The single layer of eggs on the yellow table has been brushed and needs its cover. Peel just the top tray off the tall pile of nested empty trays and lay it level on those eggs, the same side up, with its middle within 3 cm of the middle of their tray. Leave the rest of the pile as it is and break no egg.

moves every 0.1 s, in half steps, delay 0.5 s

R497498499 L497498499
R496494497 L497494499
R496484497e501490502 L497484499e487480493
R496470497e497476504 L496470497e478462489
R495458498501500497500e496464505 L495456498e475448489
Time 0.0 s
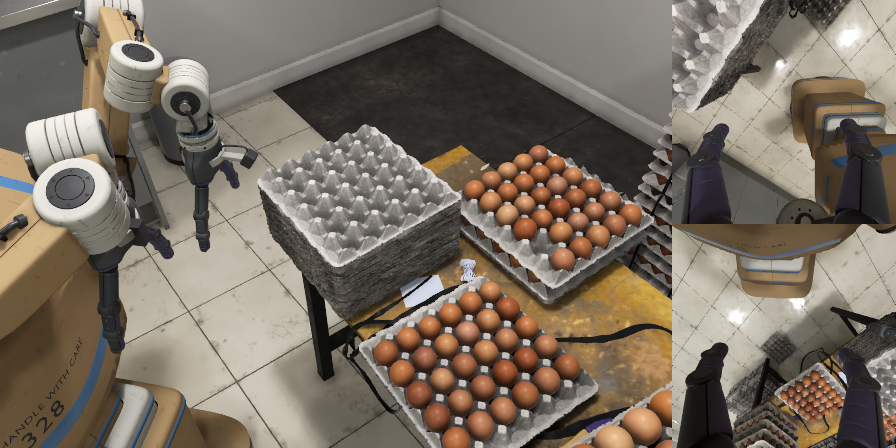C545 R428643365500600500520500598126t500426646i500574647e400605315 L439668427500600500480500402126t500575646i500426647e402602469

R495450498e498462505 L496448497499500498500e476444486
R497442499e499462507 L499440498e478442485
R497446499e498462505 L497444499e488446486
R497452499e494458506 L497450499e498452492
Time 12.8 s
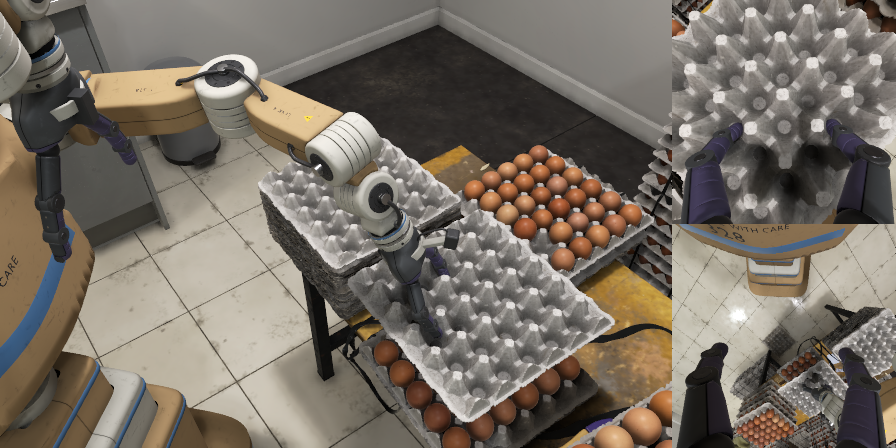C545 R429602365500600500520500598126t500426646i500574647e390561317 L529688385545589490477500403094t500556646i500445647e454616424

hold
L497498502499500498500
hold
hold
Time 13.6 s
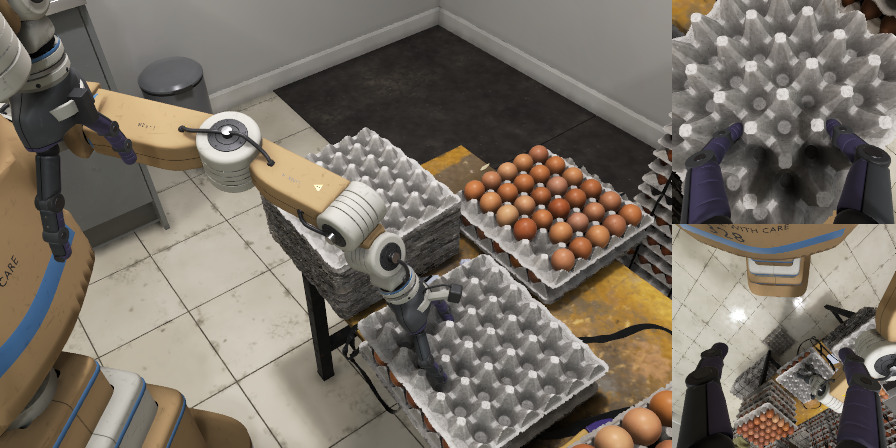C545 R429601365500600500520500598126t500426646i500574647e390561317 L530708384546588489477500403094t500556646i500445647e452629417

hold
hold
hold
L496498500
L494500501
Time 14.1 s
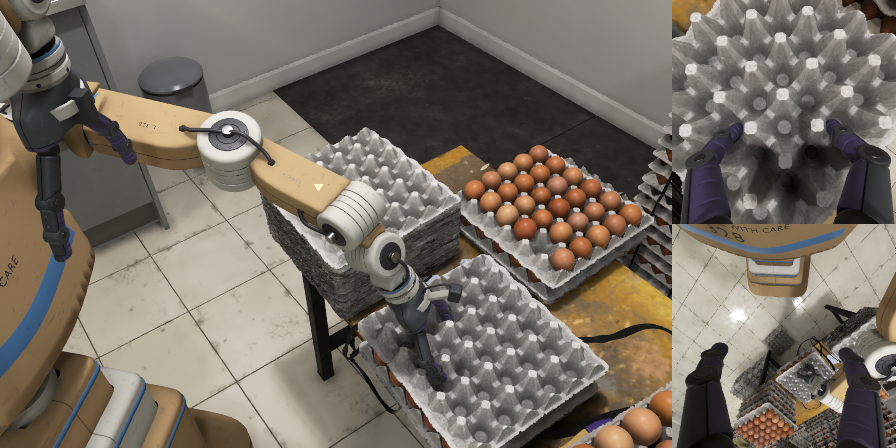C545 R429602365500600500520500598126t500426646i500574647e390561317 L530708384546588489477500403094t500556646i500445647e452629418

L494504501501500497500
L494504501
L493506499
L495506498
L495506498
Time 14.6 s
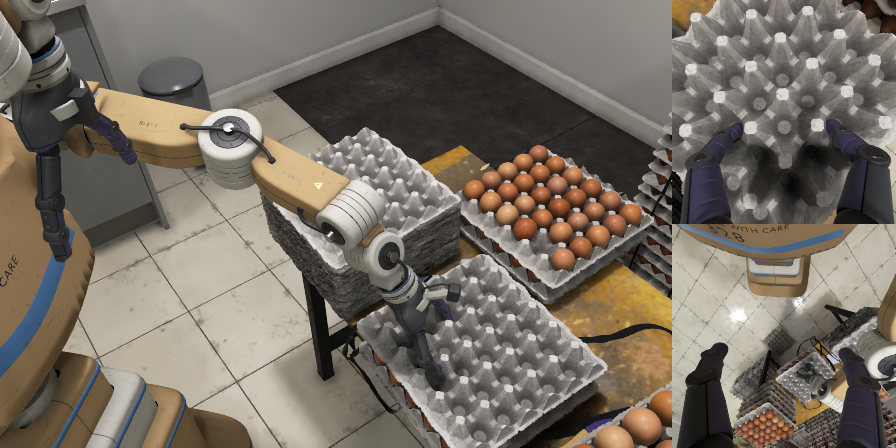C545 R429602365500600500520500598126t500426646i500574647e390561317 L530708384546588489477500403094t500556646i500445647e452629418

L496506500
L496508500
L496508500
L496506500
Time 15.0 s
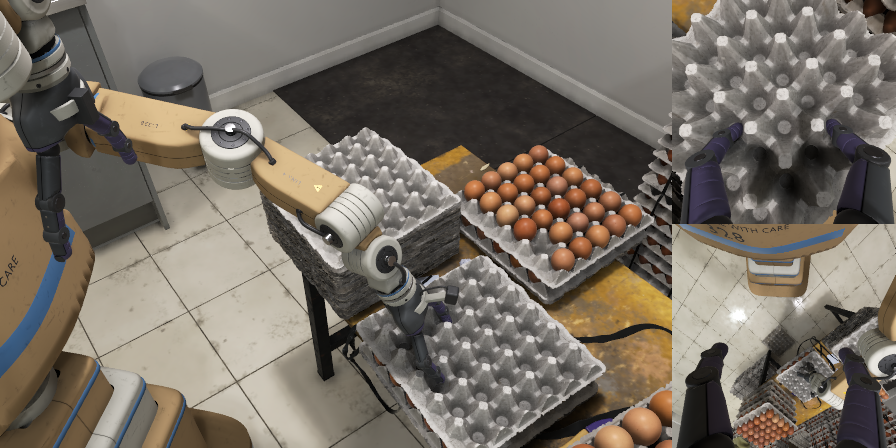C545 R429602365500600500520500598126t500426646i500574647e390561317 L530710384547587489477500403094t500556646i500445647e452630419

L496506500
L496508500
L496494500
L494492501
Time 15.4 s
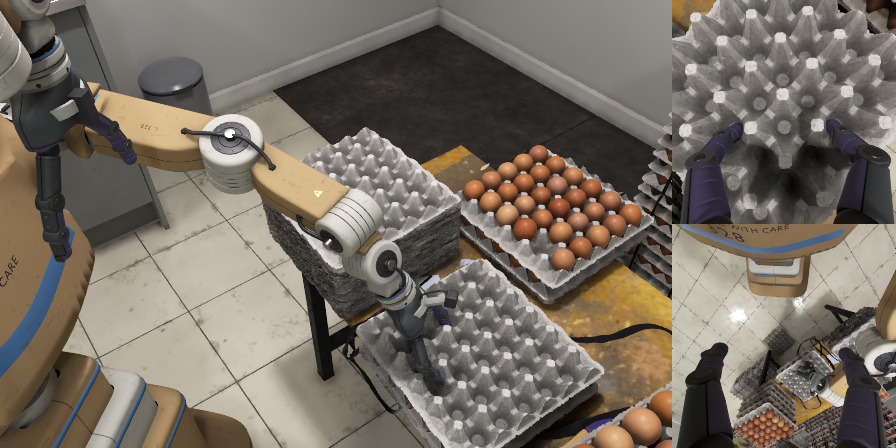C545 R429602365500600500520500598126t500426646i500574647e390561317 L530713384547587489477500403094t500556646i500445647e452632418

hold
hold
hold
hold
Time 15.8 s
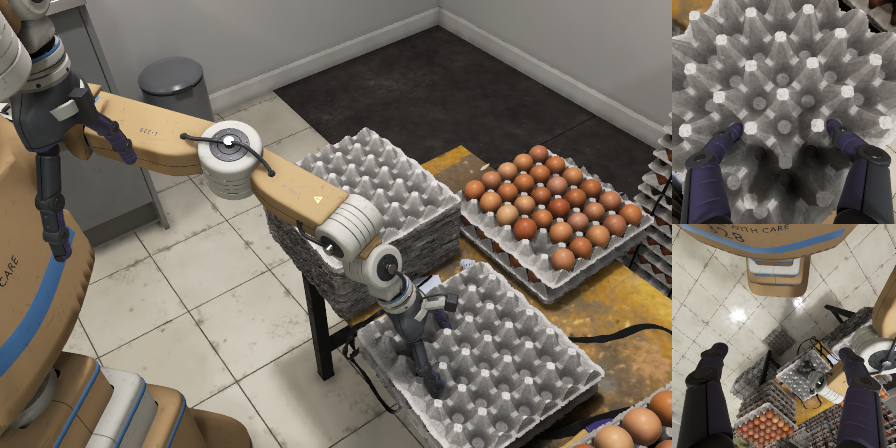C545 R428601365500600500520500598126t500426646i500574647e390561317 L530714384547587489477500403094t500556646i500445647e451633417

Lt500476499i500535497
Lt500489500i500516500
Lt500501500i500499500
Lt500503500i500497500
Lt500503500i500497500
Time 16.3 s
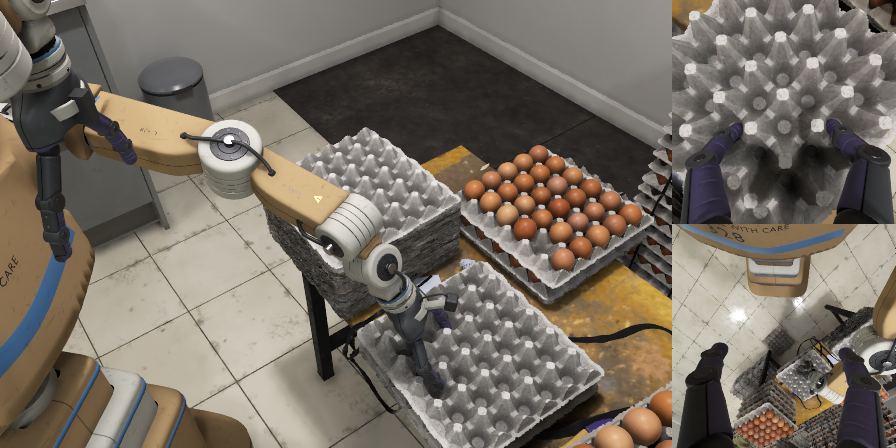C545 R429602365500600500520500598126t500426646i500574647e390561317 L530714384547587489477500403097t500557646i500444647e451633417

hold
Lt500502500i500500501
L494488501t500501500i500499500
L494476501
L491452500t500499500
L489432501
L483412503
L477404504
L475412505
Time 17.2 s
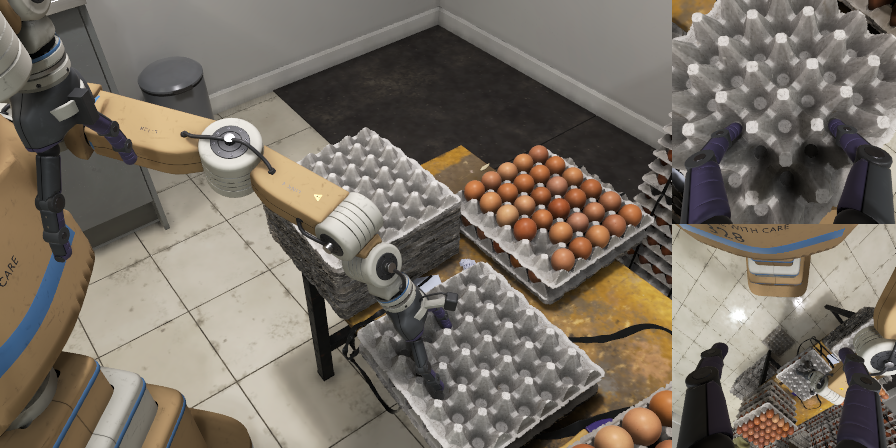C545 R429602365500600500520500598126t500426646i500574647e390561317 L530711384547587489477500403102t500560646i500442647e452631418

L478426505
L483452503
L491478500
hold
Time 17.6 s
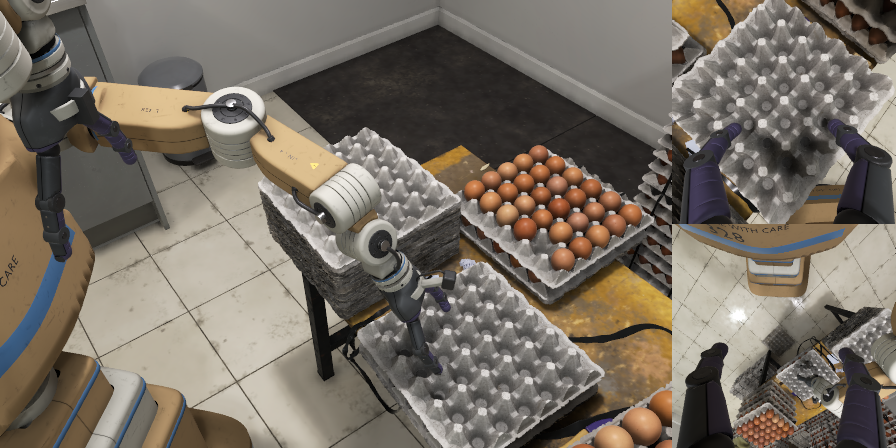C545 R429602365500600500520500598126t500426646i500574647e390561317 L527696384548587489477500403102t500560646i500441647e454621427

hold
hold
hold
hold
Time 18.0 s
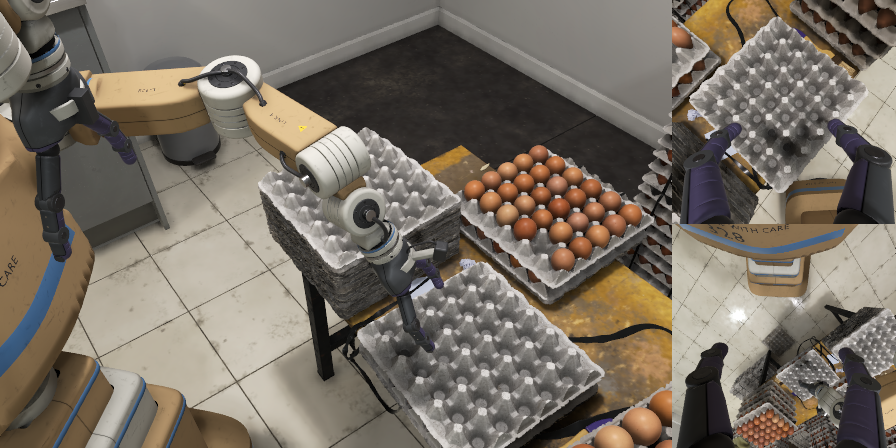C545 R429602365500600500520500598126t500426646i500574647e390561317 L524686385548587489477500403102t500560646i500441647e454615431

L498498497
hold
hold
hold
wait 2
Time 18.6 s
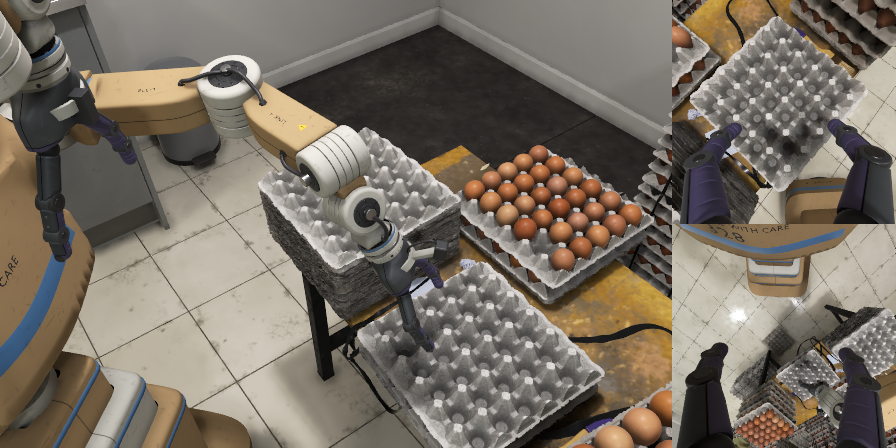C545 R429602365500600500520500598126t500426646i500574647e390561317 L524686385547587489477500403102t500560646i500441647e454615430

hold
hold
hold
hold
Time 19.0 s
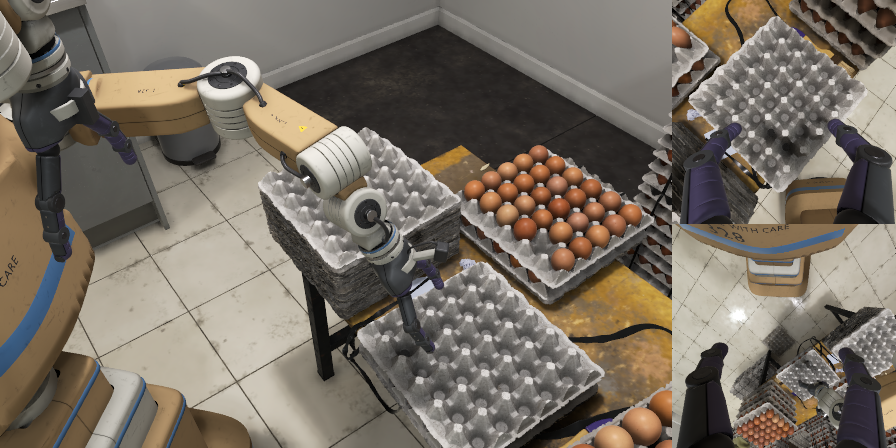C545 R429602365500600500520500598126t500426646i500574647e390561317 L525686385547587489477500403102t500560646i500441647e454615430

hold
hold
hold
hold
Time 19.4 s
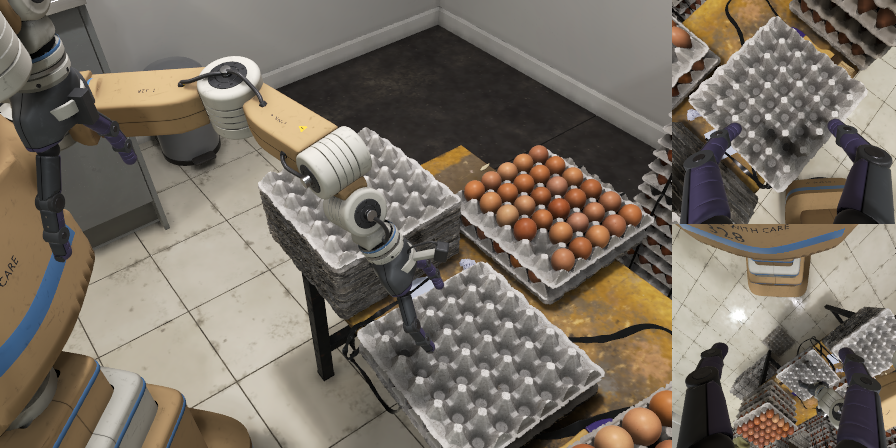C545 R429602365500600500520500598126t500426646i500574647e390561317 L525686385547587489477500403102t500560646i500441647e454615430

hold
hold
hold
hold
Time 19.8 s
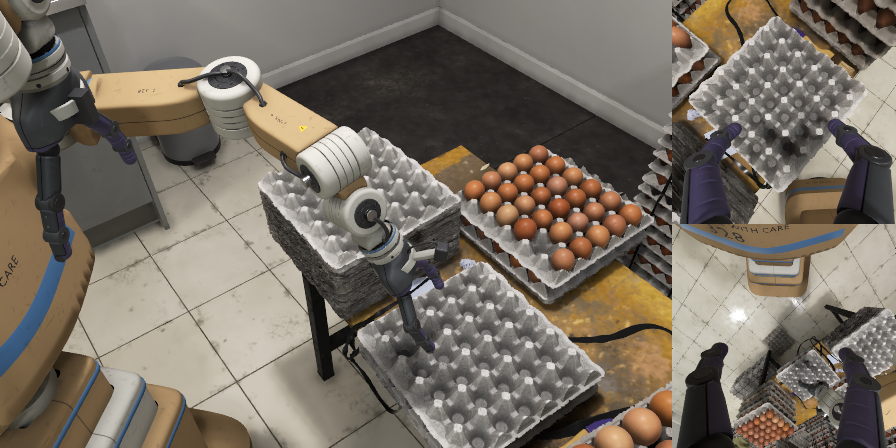C545 R429602365500600500520500598126t500426646i500574647e390561317 L525686385547587489477500403102t500560646i500441647e454615430

done
